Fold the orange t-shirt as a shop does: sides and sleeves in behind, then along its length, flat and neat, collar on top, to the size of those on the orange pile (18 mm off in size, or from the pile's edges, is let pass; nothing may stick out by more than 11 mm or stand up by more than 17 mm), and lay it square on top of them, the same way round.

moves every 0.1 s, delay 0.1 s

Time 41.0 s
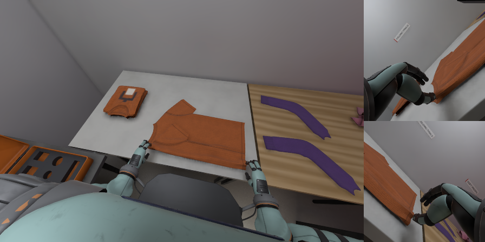C558 R564633269511583555516444581030t513518604i518561605m504561605e625588208 L459633289511583555484556419030t513482604i518439605m504439605e378594239 E512552

hold
L500499501
hold
hold
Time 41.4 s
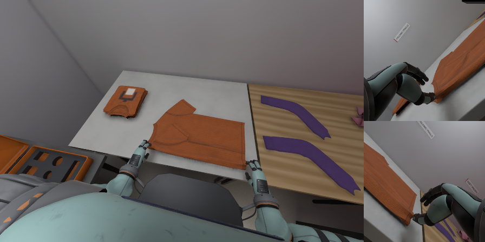C558 R564633269511583555516444581030t513518604i518561605m504561605e625588208 L459633289511583555484556419030t513482604i518439605m504439605e378594238 E512552

R501499504500499499500 L500499502i500501500
R502499509499498499500 L501499506t501494499i500505499m500502500
R504499515498496498500 L502499510499500500500t500499500i500502500
R505499519497495497500 L503499513t500495499i500504499
